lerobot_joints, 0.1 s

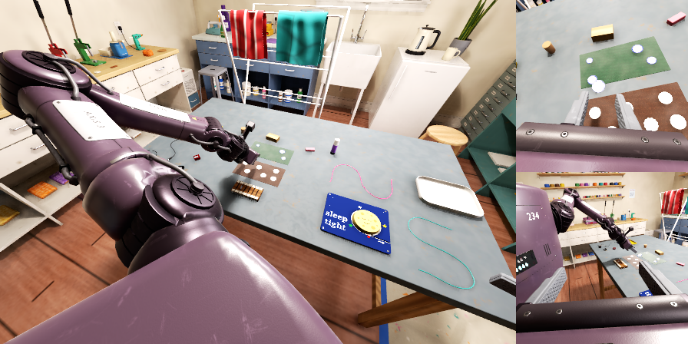R joints 28 68 -21 126 -43 55 -117, 339 -71 282, -28 96 -7, 96 28 1, 110. L joints 46 119 -78 126 -19 -31 -76, 388 566 71, 59 44 -67, 36 -89 -26, 40. Torso joints 679. Camera 97 68 552, 38 58 -72, 84 -55 0
{"right_j1.pos": 27.5, "right_j2.pos": 67.5, "right_j3.pos": -20.7, "right_j4.pos": 126.4, "right_j5.pos": -42.6, "right_j6.pos": 55.3, "right_j7.pos": -116.5, "right_grip.pos": 100, "left_j1.pos": 45.9, "left_j2.pos": 118.9, "left_j3.pos": -78.2, "left_j4.pos": 125.8, "left_j5.pos": -18.6, "left_j6.pos": -31.5, "left_j7.pos": -75.7, "left_grip.pos": 36, "t1.pos": 679.4}

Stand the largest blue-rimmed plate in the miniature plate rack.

{"right_j1.pos": 27.5, "right_j2.pos": 67.5, "right_j3.pos": -20.7, "right_j4.pos": 126.4, "right_j5.pos": -42.6, "right_j6.pos": 55.3, "right_j7.pos": -116.5, "right_grip.pos": 100, "left_j1.pos": 45.9, "left_j2.pos": 114.8, "left_j3.pos": -80.5, "left_j4.pos": 123.9, "left_j5.pos": -13.9, "left_j6.pos": -39.8, "left_j7.pos": -71.1, "left_grip.pos": 36, "t1.pos": 679.4}
